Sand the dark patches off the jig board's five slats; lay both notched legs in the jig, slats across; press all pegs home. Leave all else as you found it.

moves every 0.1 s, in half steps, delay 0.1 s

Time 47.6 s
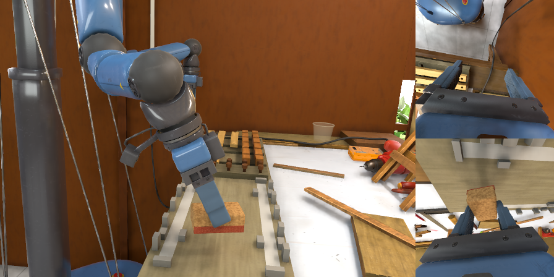C513 R508557380542590505489500599050e444500449 L485551612500600499509501600093e413504578

R497508407499528501500
R498520433499522501500
R498538466
R500548489499504499500
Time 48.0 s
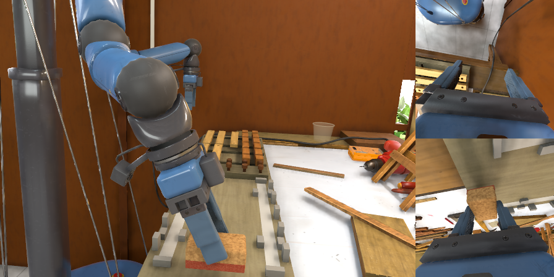C513 R507561361542591497509500600050e449494436 L485551611500600499509501600093e413504578

R501540499
R500526500
R499516501
R499510501499500501518
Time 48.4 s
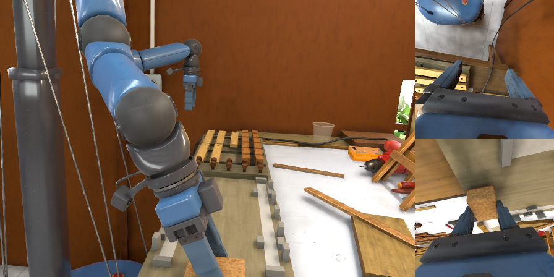C513 R507569361543590496510500600050e450492432 L485551611500600499509501600093e413504578

hold
R501502501
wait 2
R500500500
hold
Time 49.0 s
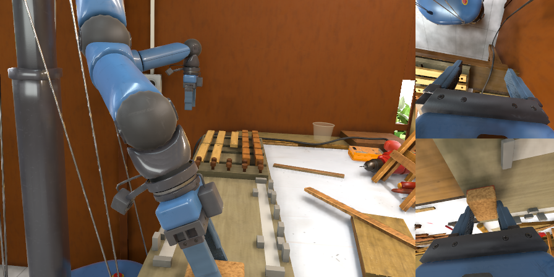C513 R507570361542590495510501600050e450492432 L485551612500600499509501600093e413504578

hold
hold
hold
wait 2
R500472503
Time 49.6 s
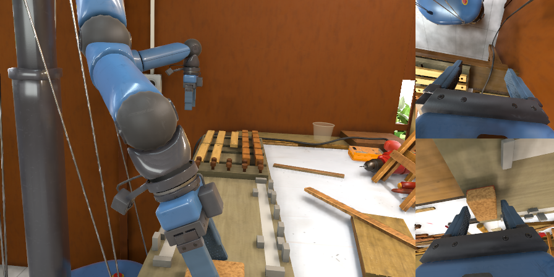C513 R507570361542591496510500600068e450492432 L485551611500600499509501600093e413504578

R501446507500498500462
R506450530499492501500
R512466557498486504500
R519486587497478506500
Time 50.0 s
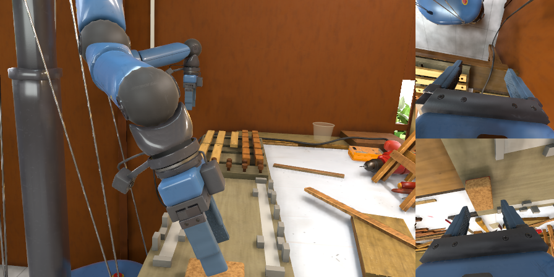C513 R508562363542591496507501600068e449494437 L485551611500600499509501600093e413504578

R524496607496472507500
R526502618496470507500
R526502624494468505500
R526502624493468507500
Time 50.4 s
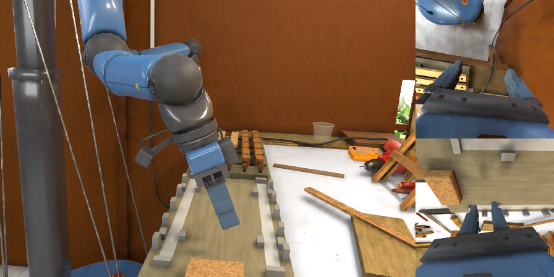C513 R512560386538593500488505599030e446500452 L485551612500600499509501600093e413504578

R527500623494468508500
R526500624496468507500
R526502621496468507500
R526502621496470507500
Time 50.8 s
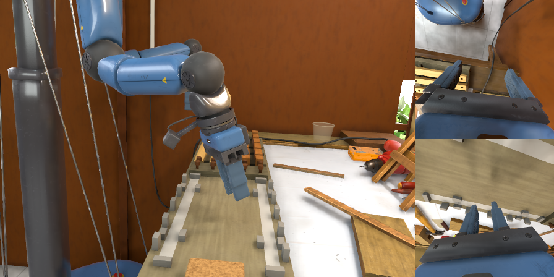C513 R518560413532595504463508593030e441503465 L485551612500600499509501600093e413504578

R527500623496470507500
R527502623496468507500
R526500621496468507500
R526500621496468507500
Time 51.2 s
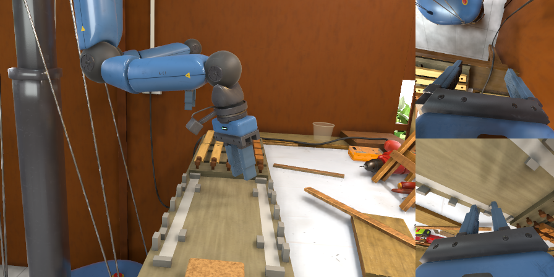C513 R524560441525597506442510581030e437504471 L485551611500600499509501600093e413504578

R526502621496468507500
R527502623496468507500
R529500621496470507500
R529500621494470508500
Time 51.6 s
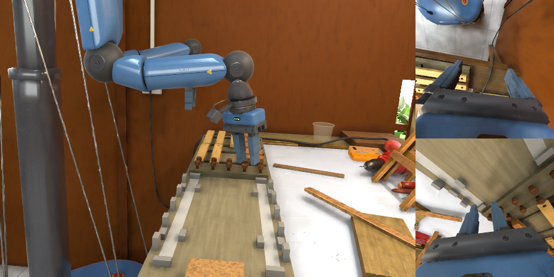C513 R529560468517598506424509564030e440503472 L485551611500600499509501600093e413504578

R529500621494468508500
R529500621496468507500
R527500623497470508500
R528498620497470508500
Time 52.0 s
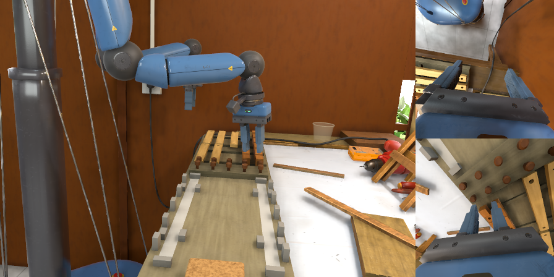C513 R535561495510599504410507543030e451502477 L485551611500600499509501600093e413504578

R529498618496468507500
R528498614496470507500
R525500605496474507500
R517508580497480506500
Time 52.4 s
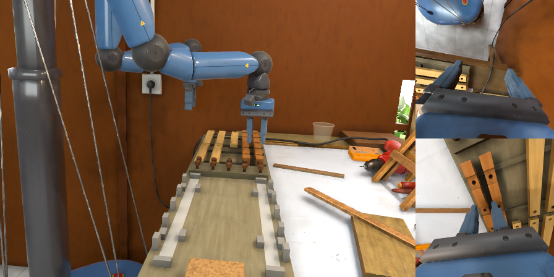C513 R541561521503600502402503521030e466496488 L485551611500600499509501600093e413504578

R511514553498486504500
R506516527500492500500
R503514509
R499510499
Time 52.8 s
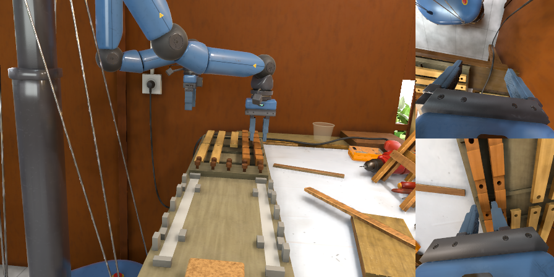C513 R544563534500600500400500509030e475489497 L485551612500600499509501600093e413504578

hold
hold
hold
R500516500
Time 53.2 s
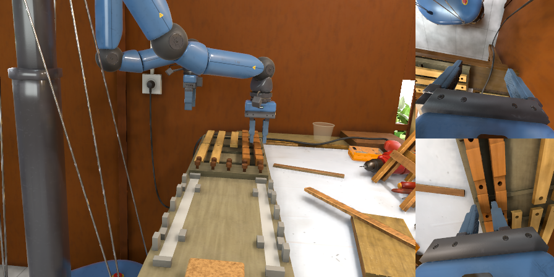C513 R544565534501600500400501509030e475489497 L485551611500600499509501600093e413504578

R501530499
R501530499
R501522501500500500470
R500514500
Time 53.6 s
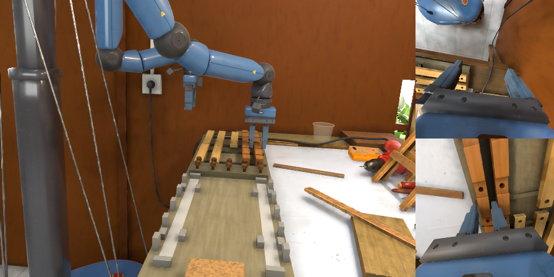C513 R544570534501600500400501509030e476488498 L485551612500600499509501600093e413504578

R500506500
R500502500
hold
hold
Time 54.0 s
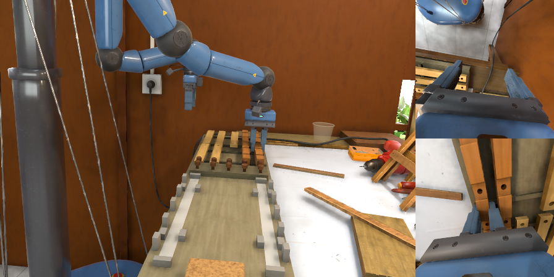C513 R544572534500600500400500509021e477487498 L485551612500600499509501600093e413504578

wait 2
R500472500
R500444497
R498444480
R494458456
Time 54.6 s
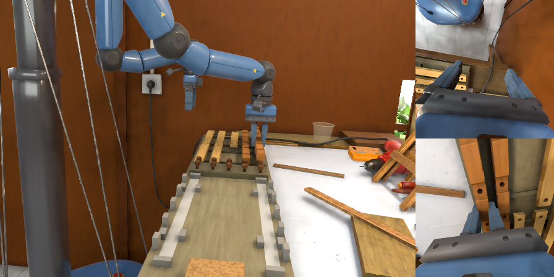C513 R545566534501600500400501509021e475489497 L485551612500600499509501600093e413504578

R491478423
R490494396
R488500385
R488500385
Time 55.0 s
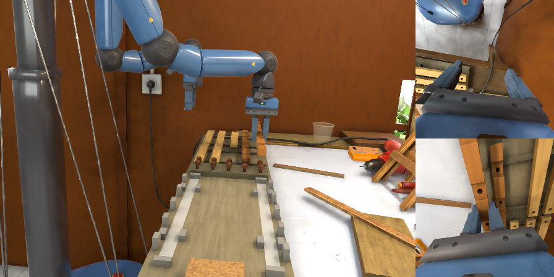C513 R543560518501600500400501509021e469495488 L485551612500600499509501600093e413504578

R488500385
R488498385
R488498385
R488500385
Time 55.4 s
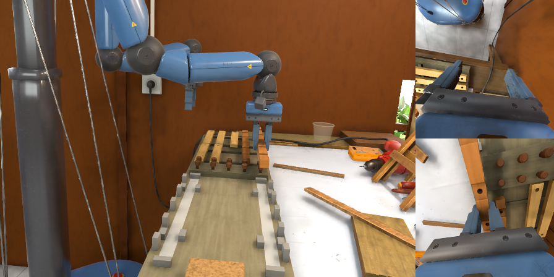C513 R540560492501600500400501509021e461499478 L485551611500600499509501600093e413504578

R489500384
R489500384
R489498384
R488498385
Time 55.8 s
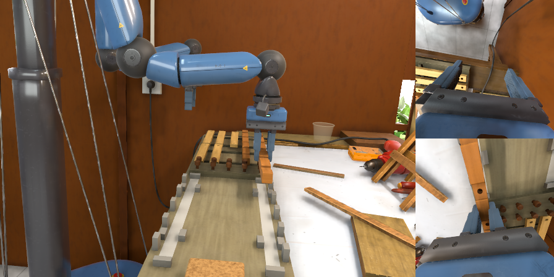C513 R538560466501600500400500509021e458500472 L485551611500600499509501600093e413504578

R489498386
R491500385
R489498384
R489498384
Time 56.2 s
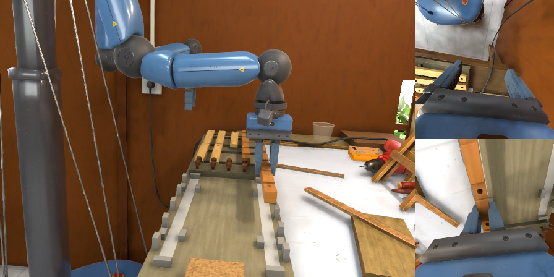C513 R535560441501600500400501509021e459499465 L485551612500600499509501600093e413504578

R491500388
R492504401
R494518429
R496534460
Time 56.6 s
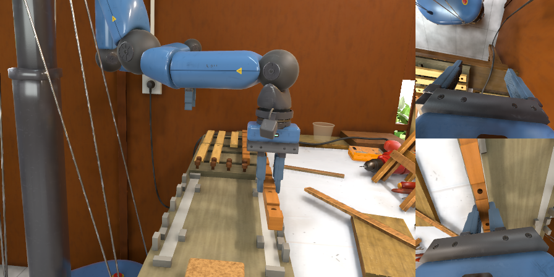C513 R533561416500600500400500509021e463496455 L485551611500600499509501600093e413504578

R499532484
R500520497
hold
hold
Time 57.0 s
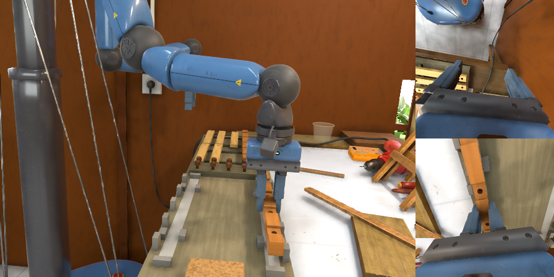C513 R532567410500600500400500509021e465495452 L485551611500600499509501600093e413504578

hold
hold
R500506497499500501500
R499512496496500501500
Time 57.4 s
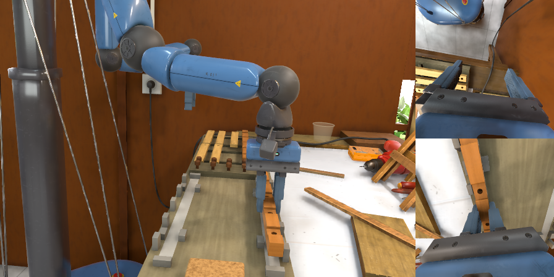C513 R532568411500600500400500509021e465495452 L485551611500600499509501600093e413504578

R500510497
R499508499497500500500
R500506500
R500506503
